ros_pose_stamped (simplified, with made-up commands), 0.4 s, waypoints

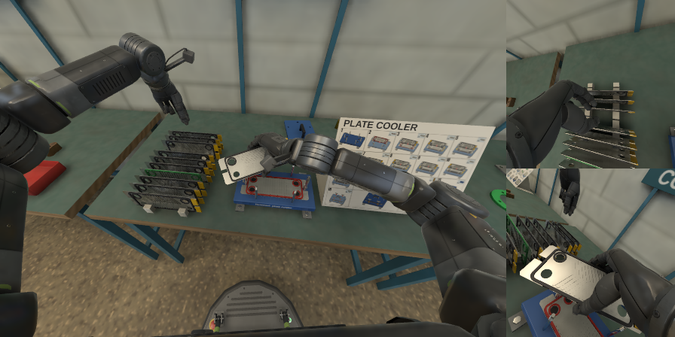R 474 -39 156, 25 31 -92, 86 35 36, 84, tips 18 -9 123, 23 95 127, 3 83 126, -14 82 123, -28 96 106. L 628 210 209, -18 -23 -96, -90 -36 26, 19, tips 15 -30 125, 23 -64 126, 6 -64 125, -10 -40 66, -21 -40 59. Base. Head -3 46. Camera 91 -4 538, 67 -3 -75, -5 -100 0
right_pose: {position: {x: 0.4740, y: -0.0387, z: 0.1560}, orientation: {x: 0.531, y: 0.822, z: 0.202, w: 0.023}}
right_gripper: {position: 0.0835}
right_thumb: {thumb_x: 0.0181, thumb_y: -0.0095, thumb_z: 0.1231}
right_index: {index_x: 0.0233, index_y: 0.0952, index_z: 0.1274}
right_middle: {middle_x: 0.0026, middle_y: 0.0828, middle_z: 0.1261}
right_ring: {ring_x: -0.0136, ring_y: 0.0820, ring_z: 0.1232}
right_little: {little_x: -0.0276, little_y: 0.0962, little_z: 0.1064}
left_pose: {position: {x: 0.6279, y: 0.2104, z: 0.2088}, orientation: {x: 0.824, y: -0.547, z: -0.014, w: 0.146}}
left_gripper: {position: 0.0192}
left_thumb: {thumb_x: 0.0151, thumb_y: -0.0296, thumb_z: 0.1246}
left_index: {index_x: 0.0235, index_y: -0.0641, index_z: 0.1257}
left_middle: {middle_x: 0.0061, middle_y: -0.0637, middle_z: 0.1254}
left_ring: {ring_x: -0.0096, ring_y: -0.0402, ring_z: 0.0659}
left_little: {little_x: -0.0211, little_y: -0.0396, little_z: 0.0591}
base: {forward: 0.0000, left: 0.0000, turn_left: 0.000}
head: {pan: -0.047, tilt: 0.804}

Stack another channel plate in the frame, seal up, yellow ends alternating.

right_pose: {position: {x: 0.4582, y: -0.0974, z: 0.1314}, orientation: {x: 0.710, y: 0.702, z: 0.047, w: 0.026}}
right_gripper: {position: 0.0694}
right_thumb: {thumb_x: 0.0170, thumb_y: -0.0032, thumb_z: 0.1246}
right_index: {index_x: 0.0232, index_y: 0.0932, index_z: 0.1277}
right_middle: {middle_x: 0.0029, middle_y: 0.0811, middle_z: 0.1257}
right_ring: {ring_x: -0.0138, ring_y: 0.0792, ring_z: 0.1231}
right_little: {little_x: -0.0274, little_y: 0.0973, little_z: 0.1059}
left_pose: {position: {x: 0.7026, y: 0.2474, z: 0.1616}, orientation: {x: 0.668, y: -0.744, z: 0.001, w: 0.017}}
left_gripper: {position: 0.0200}
left_thumb: {thumb_x: 0.0153, thumb_y: -0.0302, thumb_z: 0.1242}
left_index: {index_x: 0.0235, index_y: -0.0645, index_z: 0.1256}
left_middle: {middle_x: 0.0060, middle_y: -0.0643, middle_z: 0.1257}
left_ring: {ring_x: -0.0097, ring_y: -0.0413, ring_z: 0.0648}
left_little: {little_x: -0.0217, little_y: -0.0396, little_z: 0.0587}
base: {forward: 0.0001, left: -0.0009, turn_left: 0.000}
head: {pan: -0.061, tilt: 0.790}
